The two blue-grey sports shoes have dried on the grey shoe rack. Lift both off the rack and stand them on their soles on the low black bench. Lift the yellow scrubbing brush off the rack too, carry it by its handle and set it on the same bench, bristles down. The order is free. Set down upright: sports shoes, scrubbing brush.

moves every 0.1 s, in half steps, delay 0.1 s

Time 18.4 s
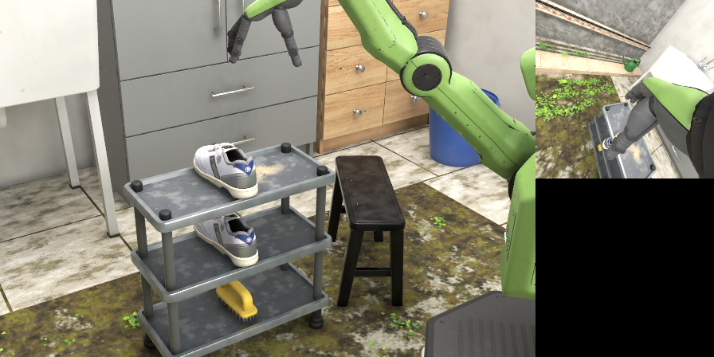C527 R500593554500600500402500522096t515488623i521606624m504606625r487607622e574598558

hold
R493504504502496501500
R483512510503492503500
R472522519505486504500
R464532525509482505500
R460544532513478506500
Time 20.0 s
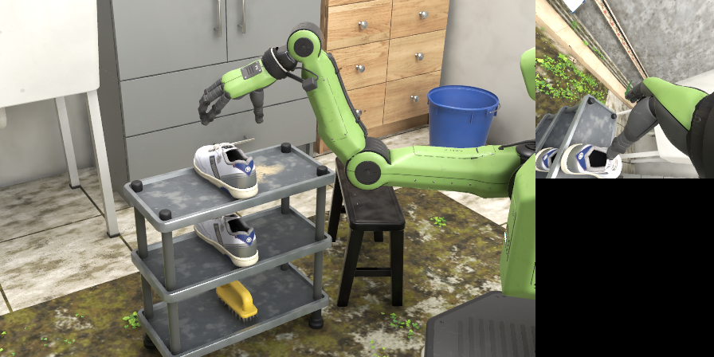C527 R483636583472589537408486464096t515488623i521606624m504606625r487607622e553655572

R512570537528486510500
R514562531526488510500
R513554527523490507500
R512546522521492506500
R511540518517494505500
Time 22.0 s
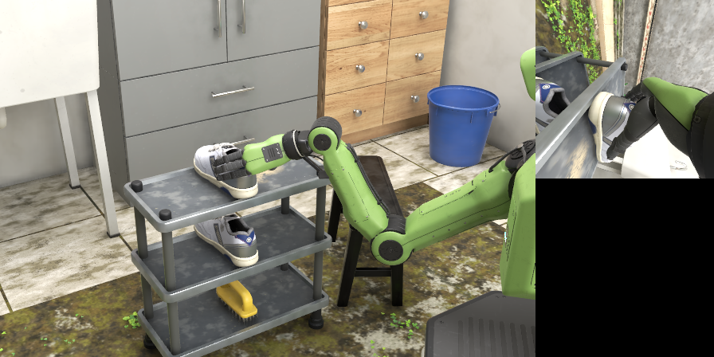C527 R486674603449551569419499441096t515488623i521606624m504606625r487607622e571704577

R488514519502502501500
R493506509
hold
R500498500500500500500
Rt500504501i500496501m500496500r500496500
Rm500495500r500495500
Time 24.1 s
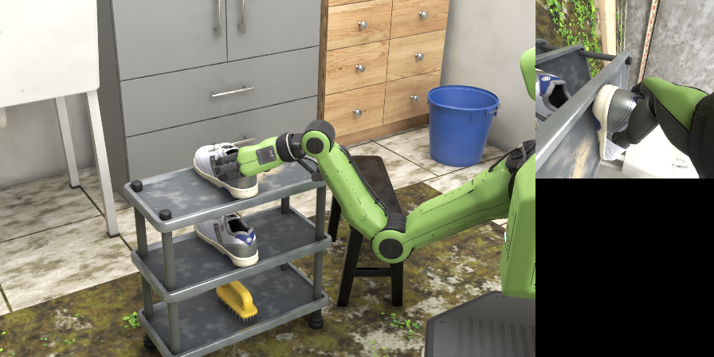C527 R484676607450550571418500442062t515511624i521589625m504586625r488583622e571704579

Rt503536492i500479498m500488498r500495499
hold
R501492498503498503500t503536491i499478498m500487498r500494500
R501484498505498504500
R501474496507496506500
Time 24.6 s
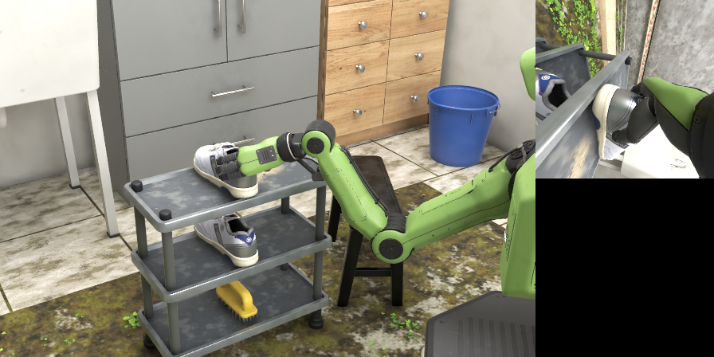C527 R484675607449549571419500442058t516513625i521586625m504584625r487581622e571704579

R504466495509496507500t501536491r500495499
R506468495509496507500
R503472497507496506500t499536491r501495499
R502482499505498504500
Rt498536491
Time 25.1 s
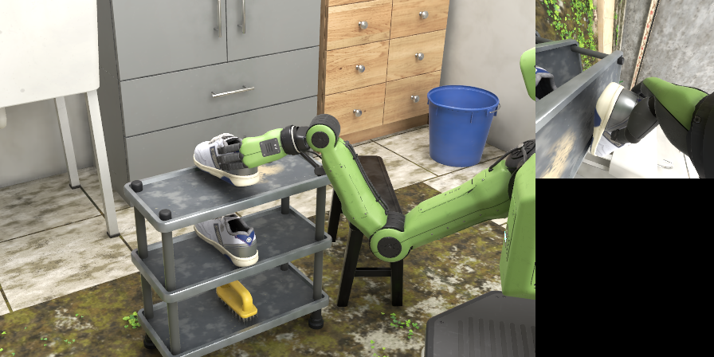C527 R484668606445542572420500439057t518513625i521586625m504584625r487580621e570703579

hold
R500498500
Rt497536491
hold
R501498502
R504496516501504502500
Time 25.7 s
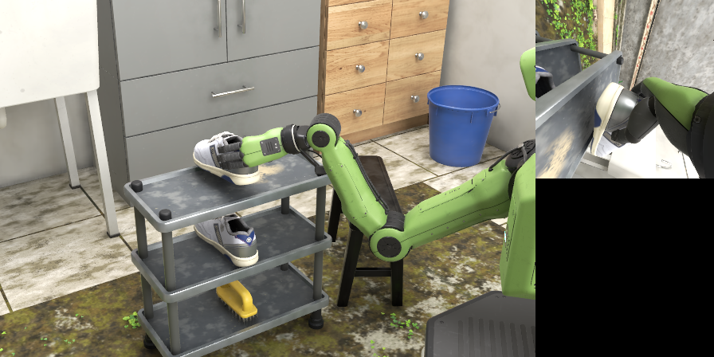C527 R484667606445541572421500439057t517513625i521586626m504584625r488580621e570703579

R508496531503508503500t497536491m501488498
R513496549503510503500
R517494563503514505500
R523492578504518507500
R528492589504520507500
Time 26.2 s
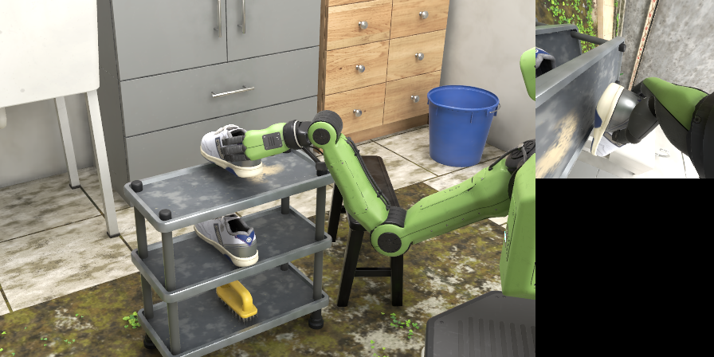C527 R487667616450539577416499446057t516513625i521586626m504584625r488581621e572703586

R533494595505522506500
R534494597507522506500
R536494598506522508500
R540494599506522508500
R543496598506520508500
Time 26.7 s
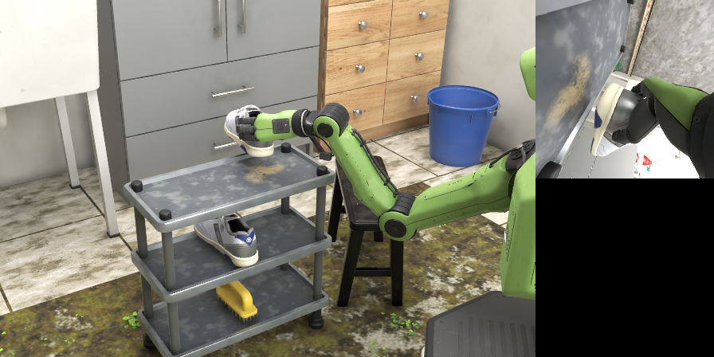C527 R496665642464533587407495463057t516513625i521586626m504584626r488581621e581703603

R543498596506520508500
R546500594506518508500
R548504595507518506500
R548514593507516506500
R549520589507514506500t497536490
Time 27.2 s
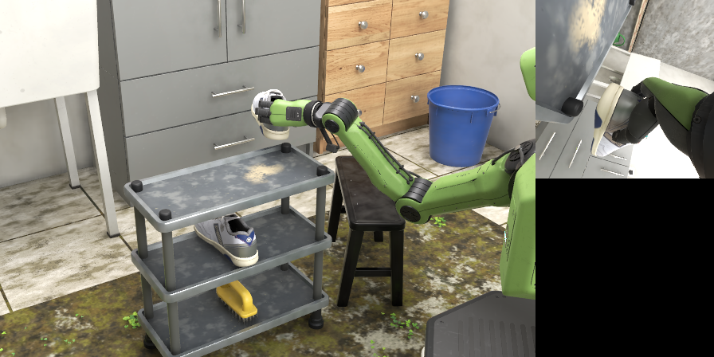C527 R508666669478527594402490480057t516513625i521586626m504584626r488581622e594701619

R550530587507512506500
R549540583509508505500
R550550579510504503500
R550558573508502502500
R550564566508498502500
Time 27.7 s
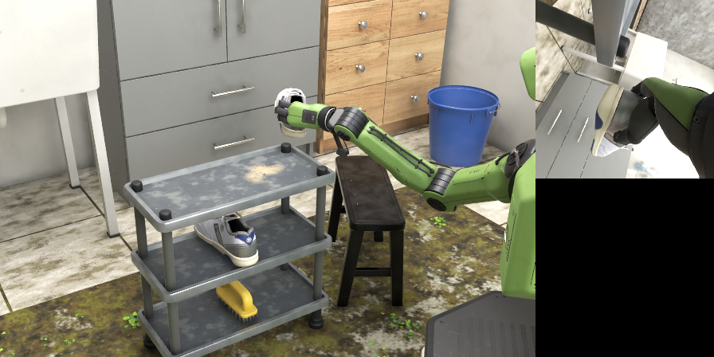C527 R521676692486521597402486488058t513513624i521586626m504584626r488581622e613700630

R551568561508492500500t501536491i500480498r501495500
R553566555509488498500
R555564549507482498500
R552558542505478497500
R551552533504478495500
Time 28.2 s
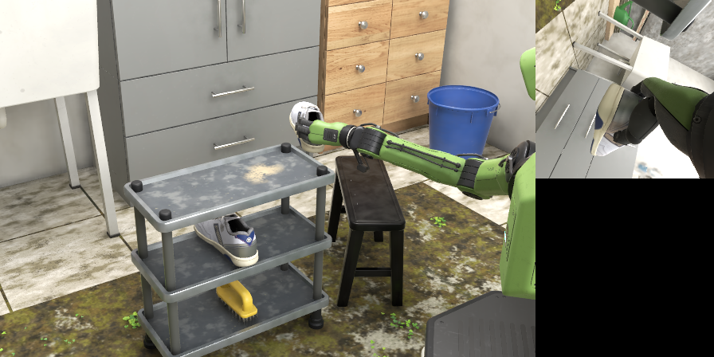C527 R535694709476515596403488478058t513513624i522586626m505584626r488582622e635695638

R552544528502476494500t502536491
R554538524502472494500
R553532517500472492500
R555528512498472491500
R556520508498472491500
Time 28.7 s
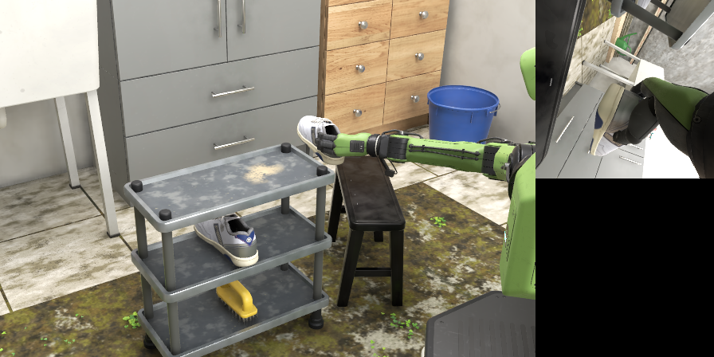C527 R548707716454516587411493455058t514513624i522586626m505584626r488581622e648685642

R557516504496472491500t502537491i498479498
R561512499495472490500
R561508497495472490500
R558504494495476490500
R555502491495478490500
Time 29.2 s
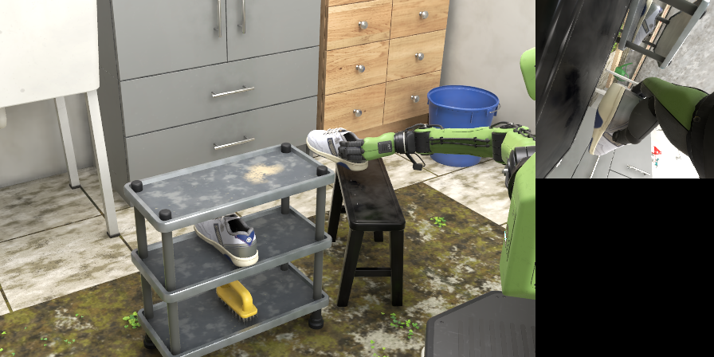C527 R562712716436524573425498434058t515513624i521586626m504584626r488581622e653675644

R549502489494482492500
R540504491493486494500
R523518494497496497500
R505532497501506498500
R499530498502508501500
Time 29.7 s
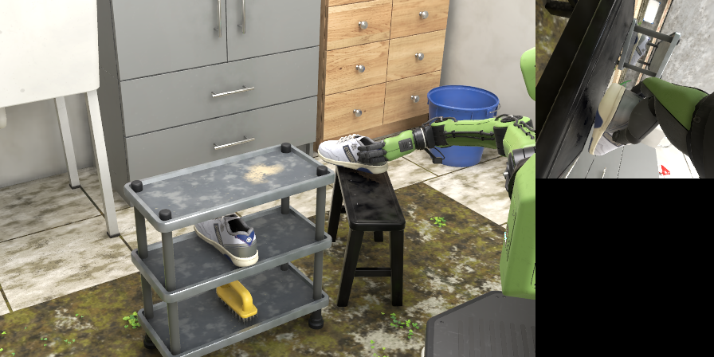C527 R575715713427534559437499422057t515513624i521586626m504584626r488581622e654671645

R499520498502506501500
R500512500
hold
R499498502499500502500
hold
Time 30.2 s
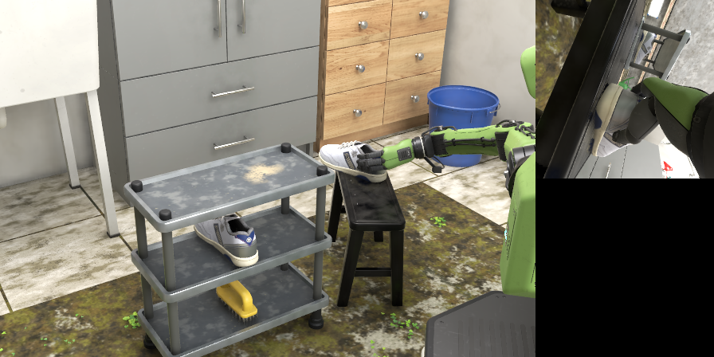C527 R575720713429533562434500425058t515513624i521586626m504584626r488581622e655674644

hold
R500500500t501528494i499484498m500491498r500496499
Rt500510499i500495500m500497500r500499500
Rt500499500i500501500m500501500r500501500
Rt500498500i500502500m500502500r500502500
Rt500497500i500503500m500503500r500504500
Rt500497500i500504500m500504500r500505500
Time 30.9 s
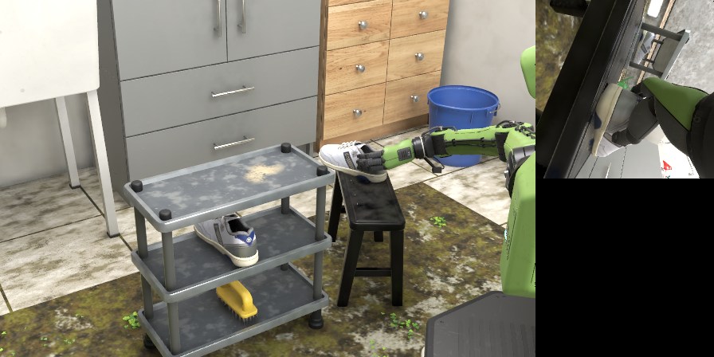C527 R575720713429533563434499425062t515510624i521588626m504586626r488582622e655674644

Rt500490500i500508500m500507500r500509500
Rt500492500i500505500m500504500
Rt500496500i500501500
Ri500496500
Ri500497500
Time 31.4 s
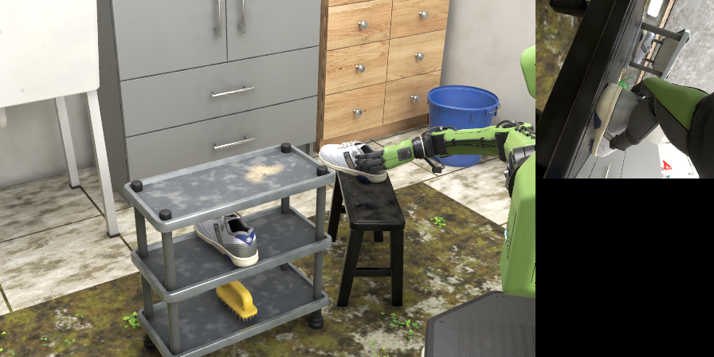C527 R575720713429533563434499425076t515502625i521593626m504592626r488592622e655674644

hold
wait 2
R505498497498496499500
R513494491496490499500
R518490487496486501500
R521488483495484503500
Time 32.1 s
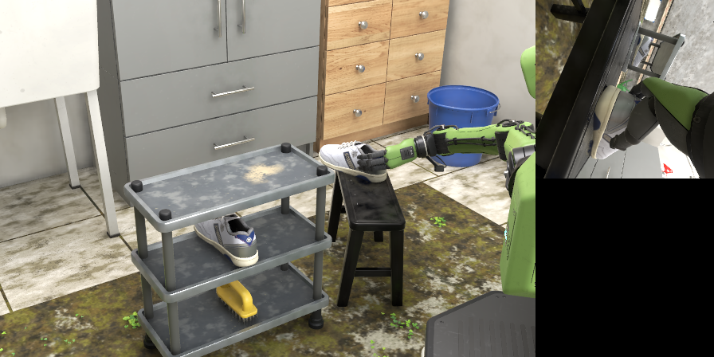C527 R577719712427534559437498422075t515502625i521592626m504592626r488592622e655674644

R526488482493482502500
R526488481493482502500
R522490481495486503500
R519490485497488503500
R511494491
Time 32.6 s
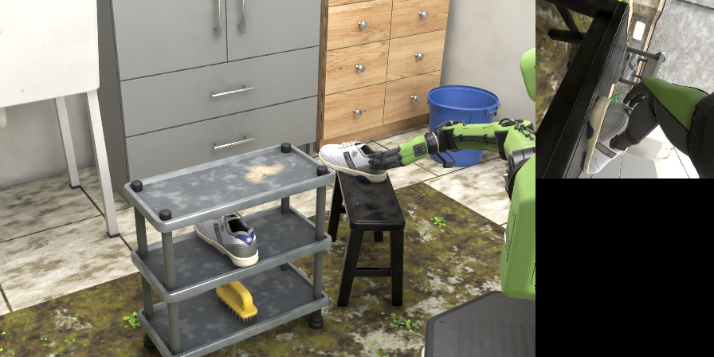C527 R583716707418535545450492414075t515502625i521592626m504592626r488592622e655673644

hold
hold
R500498500
R500492500e500490500
R501478498e500478500
R501466498e500464500
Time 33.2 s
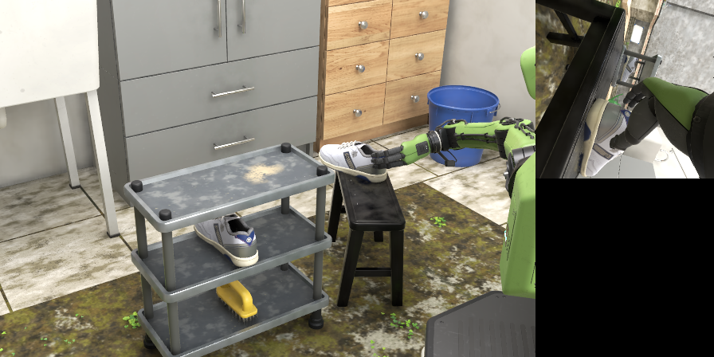C527 R584715706417535543451492413075t515502625i521592626m504592626r488592622e655672644

R501456498e500456500
R500446500e498450501
R500442500e498450501
R501450498e499452502
R501454498e500454500
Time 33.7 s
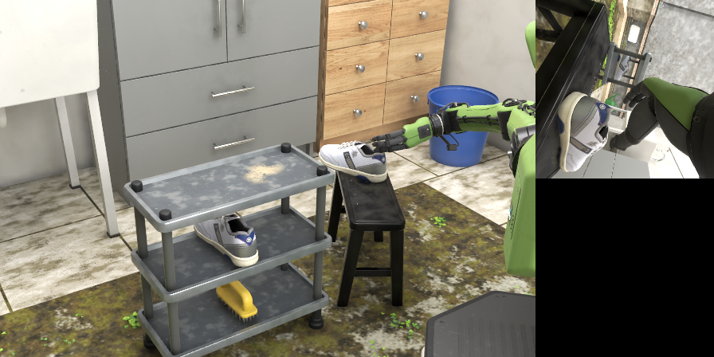C527 R584703706417535543452491413075t515502625i521592626m504592626r488592622e655660644

R501454498e500454500
R501454498e500456500
R501454498e500456500
R501454498e500456500
R501458498e500458500
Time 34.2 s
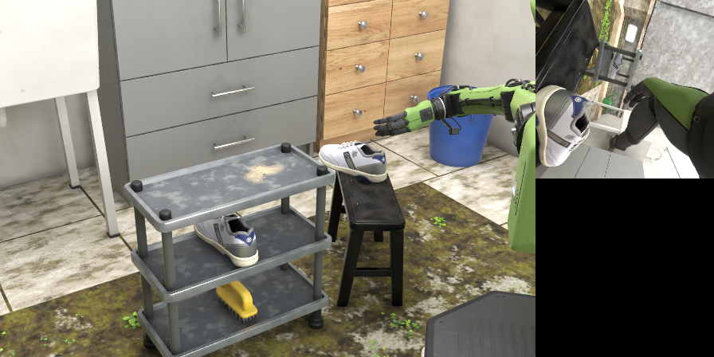C527 R584689706417535543452491413075t515502625i521592626m504592626r488592622e655648644

R501468498e502462499
R501484498
hold
hold
hold
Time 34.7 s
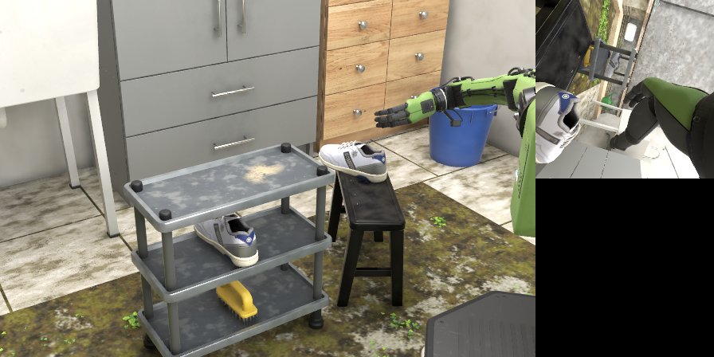C527 R584684706417535543451492413075t515502625i521592626m504592626r488592622e655640644

hold
hold
R492510485498496501500t500491500i500509500m500509500r500509500
R484522470497494503500t500486498i500512499m500514499r500514500
R479534458497492503500t500488498i500509499
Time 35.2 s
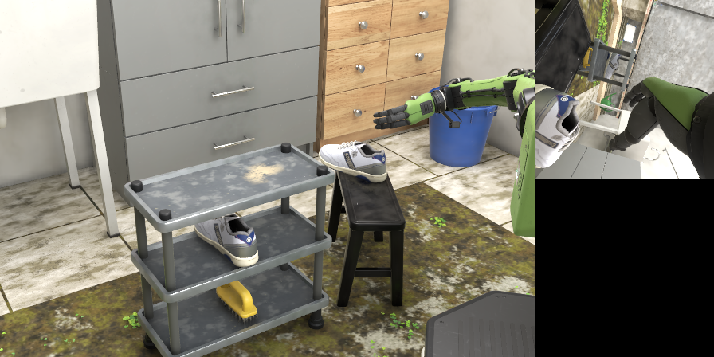C527 R583685704416535542453490412086t515496625i521597626m504597626r488597622e655641644

R474540447496490505500i500506499r500506500
R469544435496488507500m500502500
R468550424495488509500r500501500
R467550418493490510500
R468548416492492512500
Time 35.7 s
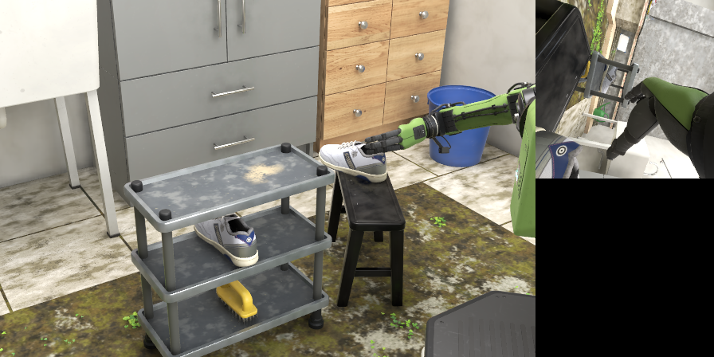C527 R575697686410530532462484409096t515488623i521604625m504606625r488607622e658648641

R469546414492494512500
R470546410492496512500
R472542409492498512500
R472538409490500512500
R471536406490504512500
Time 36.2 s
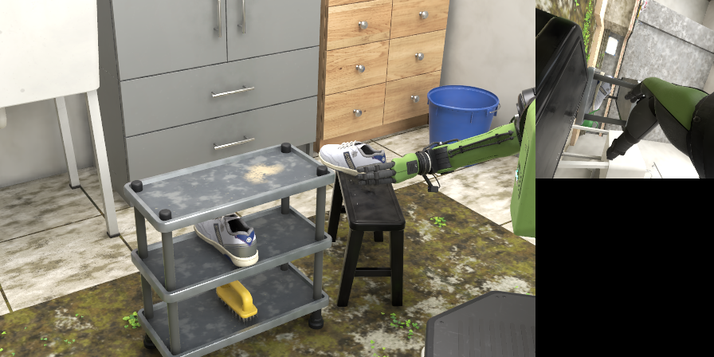C527 R567708664406522527468474409096t515487623i521604625m504606625r488607622e663662634

R469532406490506514500
R465526407490508514500
R460520407488512513500
R455514410488516513500
R448510412486520513500
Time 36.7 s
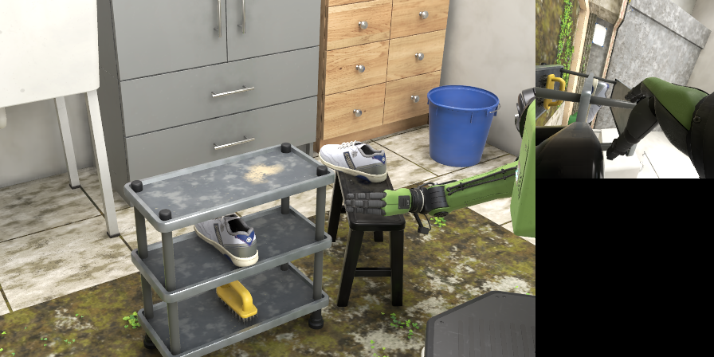C527 R556717636407512534464459416096t515487623i521604625m504606625r488607622e666679619

R439504414485522510500
R432498418485526508500
R428496425484526506500
R422492430483526501500
R416488438485524496500
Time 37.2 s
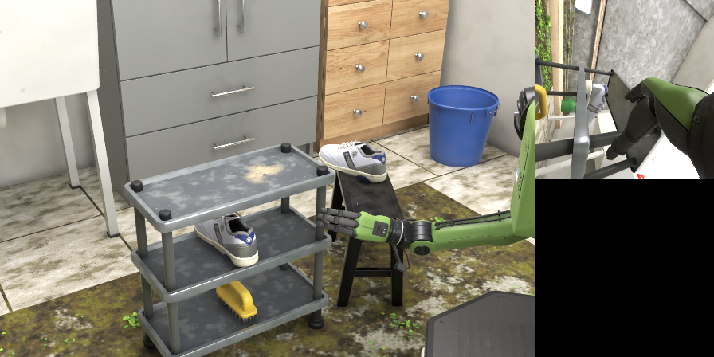C527 R538718614416511554450445433096t515487623i521604625m504606625r488607622e659698593

R412486445486520490500
R415486455489516487500
R419486462492512485500
R427488471497508482500
R434492477499504481500
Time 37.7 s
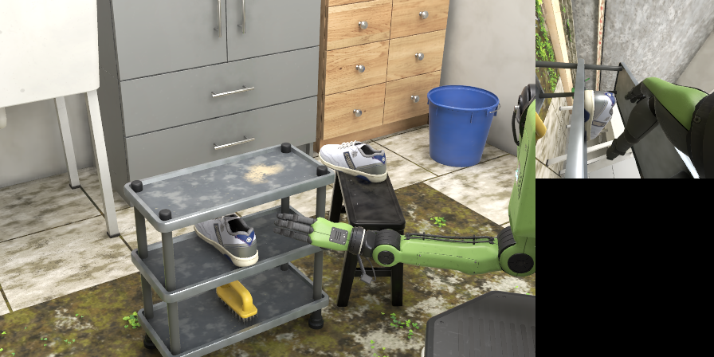C527 R515715601428525565434445448096t515487623i521604625m504606625r488607622e639706570

R444494484499502483500
R454494487501500484500
R465496490502500486500
R475498493501500490500
R487500496500500494500
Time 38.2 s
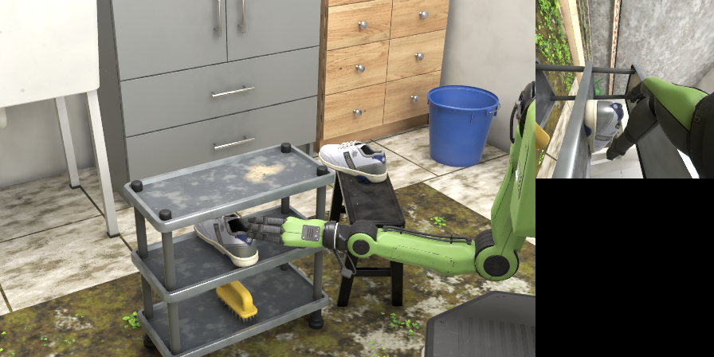C527 R502714597434535566426457449096t515487623i521604625m504606625r488607622e624705564

hold
hold
hold
R500500500
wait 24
R488500499502500494500
R473502499504498487500
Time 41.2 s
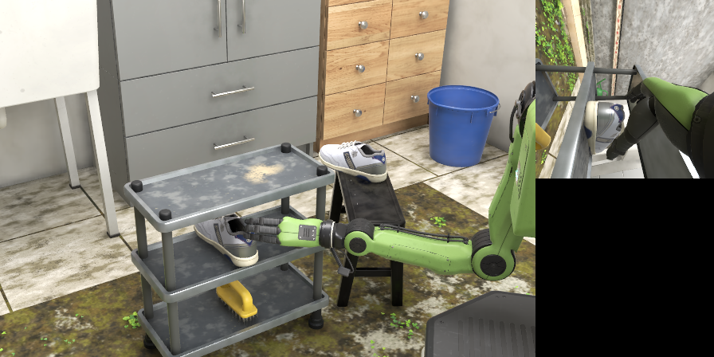C527 R501714596434536566425458449096t515487623i521604625m504606625r488607622e622705564

R466502501505498483500
R463504504508496479500
R464506508510496474500
R468508511510496472500
R473510515510496472500
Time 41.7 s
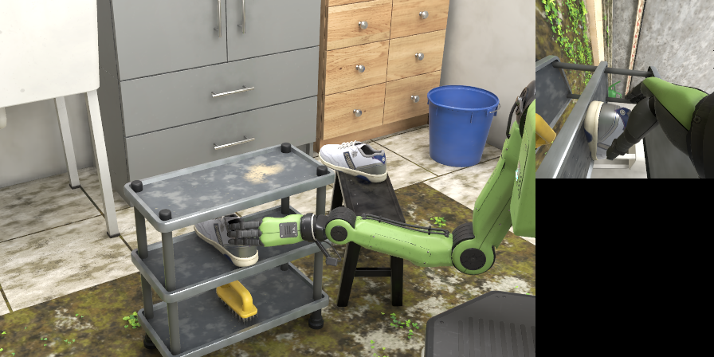C527 R492715598441544567420478444096t515487623i521604625m504606625r488607622e612702566

R479512517510496474500
R483510516508496479500
R485512516505498483500
R484514520503500488500
R483516524
